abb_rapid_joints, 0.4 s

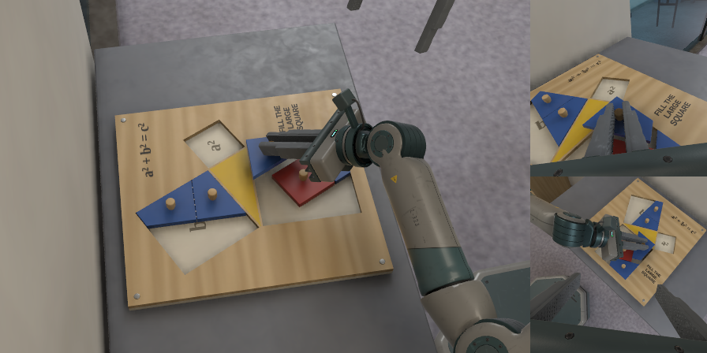R joints -17 107 35 142 -78 65 29, 432 -311 1083, 35 25 -90, 53 -85 -3, 128. L joints 52 -1 -75 95 12 -63 -134, 626 -280 868, 62 -58 -53, -69 -73 0, 14. Torso joints 674. Camera 825 565 1955, -13 -58 -81, -98 21 0
T_ROB_R: MoveAbsJ [-16.6,106.6,35.0,141.6,-77.6,64.7,29.2], vmax, fine, tool0;
T_ROB_R: g_MoveTo 128.0;
T_ROB_L: MoveAbsJ [52.2,-1.3,-74.7,95.1,12.1,-62.8,-133.6], vmax, fine, tool0;
T_ROB_L: g_MoveTo 14.3;
Set_torso [674.0];

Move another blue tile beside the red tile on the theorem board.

T_ROB_L: MoveAbsJ [50.7,-1.6,-75.7,94.0,10.1,-60.7,-133.0], vmax, fine, tool0;
T_ROB_L: g_MoveTo 0.2;
